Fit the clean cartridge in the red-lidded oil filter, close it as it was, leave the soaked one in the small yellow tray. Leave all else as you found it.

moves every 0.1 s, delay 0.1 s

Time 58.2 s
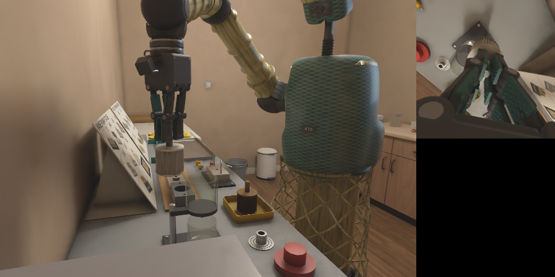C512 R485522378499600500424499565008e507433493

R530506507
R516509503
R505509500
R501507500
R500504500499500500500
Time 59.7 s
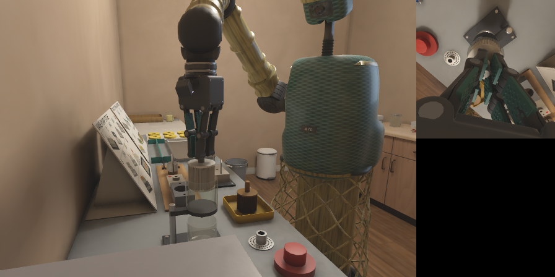C512 R498533382500600500424500565008e510431493

R500523500
R500515501
R501506501
hold
R501503500
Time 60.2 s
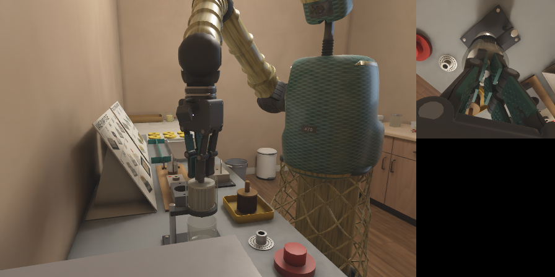C512 R498543382500600500424500565008e508434490

hold
R500503500500500500526
hold
hold
hold
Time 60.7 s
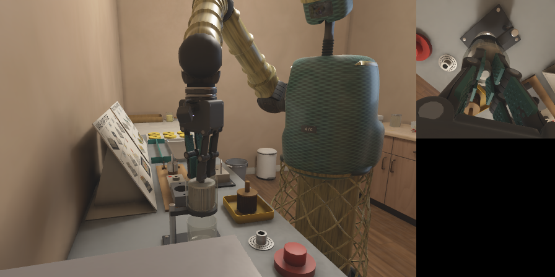C512 R498543382500600500424500565013e508435490

R501499500
R501494500
R500487500500500500524
R500479500
R502475500
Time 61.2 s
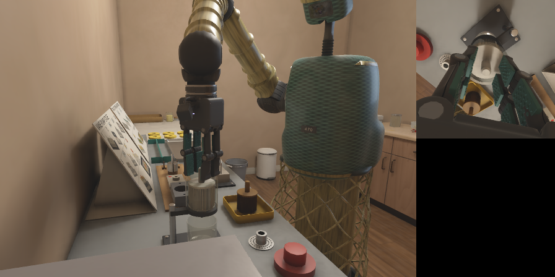C512 R498541382500600500424500565038e509433491

R510478501
R520485502e508490504
R532492502e512489502
R541499503e517488500
R544509504e518491496
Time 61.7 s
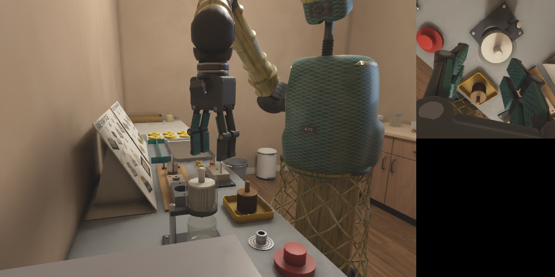C512 R506532382500600500424500565058e513428494

R542519504e516495492
R535530503
R528538502
R521543502
R516545502e502515482
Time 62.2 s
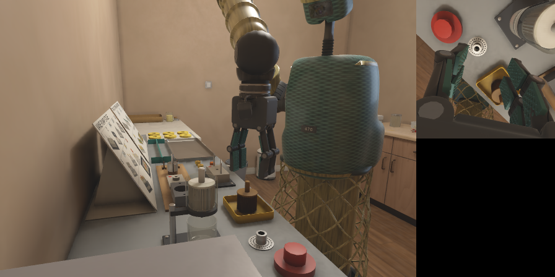C512 R527544384499600500424500565058e522426488

R510545501
R506543501
R504535501
R502525500
R500514500
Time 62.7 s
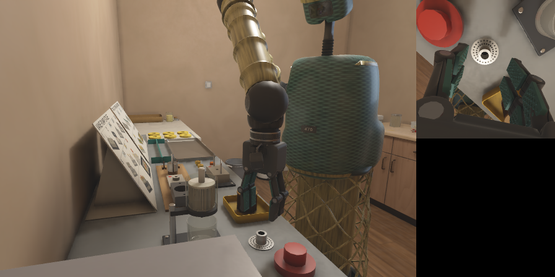C512 R532566385500600500424500565058e523435478

R500506500
hold
hold
hold
R500500500
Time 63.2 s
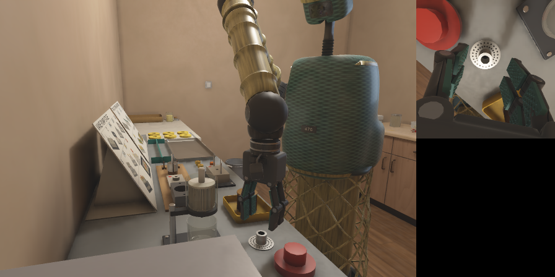C512 R532571385500600500424500565058e523436477

R500501500500500500486
R501506500
R501513500
R501521500e496512492
R500525500e496515491
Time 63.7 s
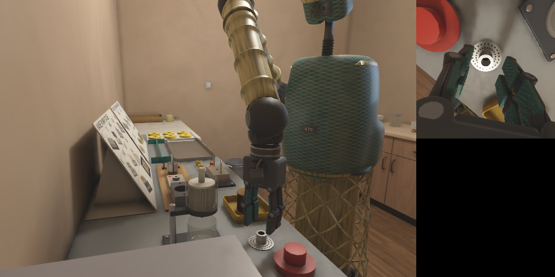C512 R532575385500600500424500565044e523438475

R500519501
R500510501
R501503500
hold
R500500500
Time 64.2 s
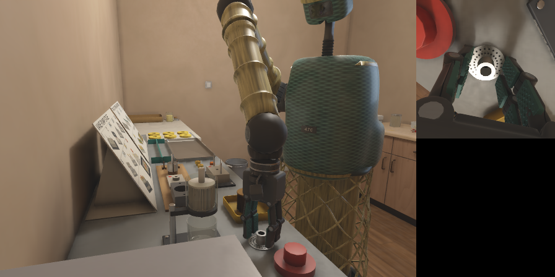C512 R532582385500600500424500565044e522443472

hold
R500500500500500500460
R500500500500500500460
R500500500500500500460
R500499500500500500477
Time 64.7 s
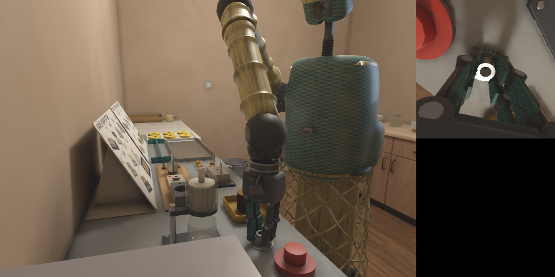C512 R532582385500600500424500565020e522443472

hold
R501494500
R501487500
R500476500
R500467500
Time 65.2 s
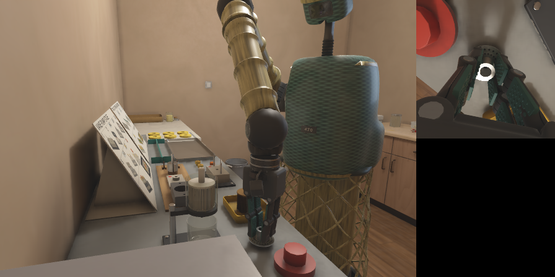C512 R532579385500600500424500565020e523441473

R498459500
R497455500e497481519
R494450499e495481521
R490448499e496481522
R484448499e495484521
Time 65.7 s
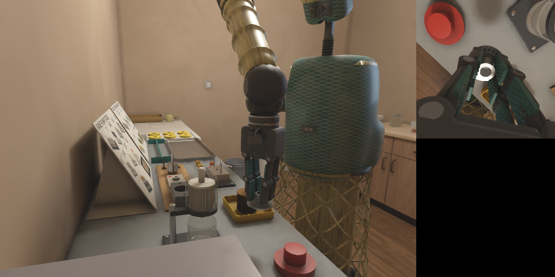C512 R530555385500600500424500565020e523431483

R478451498e493488519
R469457497e489494516
R462465496e486499513
R455476496e482505508
R453486496e481510504
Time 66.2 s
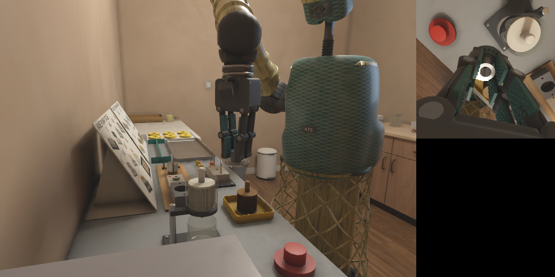C512 R517533383500600500424500565020e517425493

R459499496
R470507497
R485510498
R496508499
R501505501
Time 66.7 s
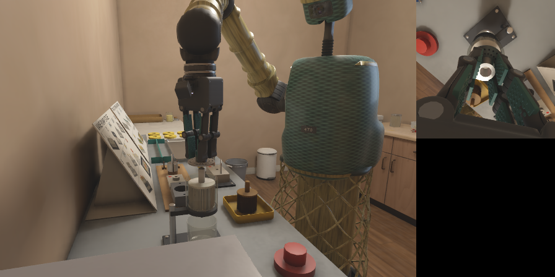C512 R498533382500600500424500565020e510431493

R501503501
hold
hold
hold
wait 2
R501501500
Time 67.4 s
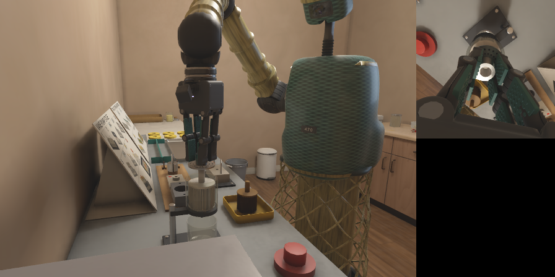C512 R498534382500600500424500565020e510431493

R501503500
R501506501
R500510501
R500514500
R501516500
